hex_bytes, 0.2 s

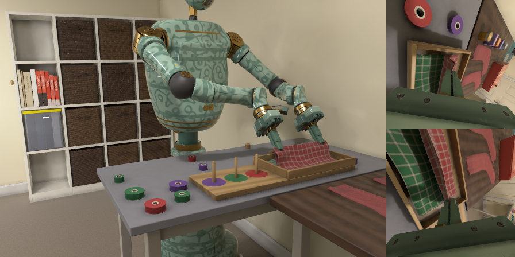R 288 283 1061, 27 76 -59, 33 -64 -69, 2. L 464 287 1150, 28 77 -58, 34 -64 -69, 2. Base. Camera 1155, 0 20 98, 100 2 0

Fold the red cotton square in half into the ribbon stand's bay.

80075A8277937FB7FCFFF80475581A7AB803801FFF800800800
